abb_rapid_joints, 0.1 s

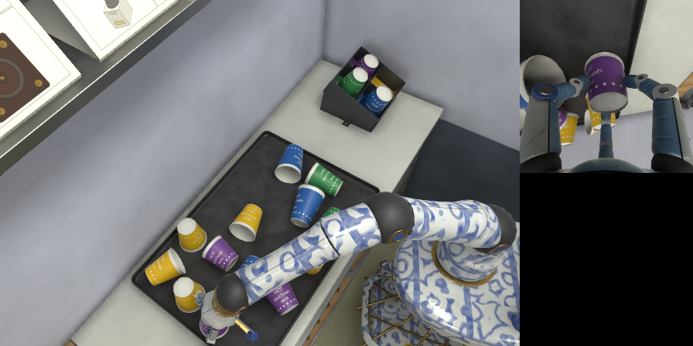R joints -21 50 9 65 -21 50 7, 674 256 76, 34 -1 -94, 81 51 28, 56, tips 0 -36 146, 32 18 146, -31 17 146. Torso joints 460. Base. Camera 439 492 1111, 16 -54 -83, -98 -17 -7
MoveAbsJ [-21.2,49.6,9.0,64.8,-20.9,50.0,6.7], vmax, fine, tool0;
g_MoveTo 55.7;
Set_thumb [0.0,-35.8,146.1];
Set_index [31.8,17.8,146.2];
Set_middle [-31.1,17.0,145.8];
Set_torso [460.0];
Set_base [0.0,0.0,0.0];

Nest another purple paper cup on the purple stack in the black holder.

MoveAbsJ [-19.6,43.5,9.3,66.6,-19.2,54.3,6.5], vmax, fine, tool0;
g_MoveTo 40.6;
Set_thumb [0.0,-32.2,145.1];
Set_index [25.3,14.4,144.2];
Set_middle [-24.8,14.9,144.9];
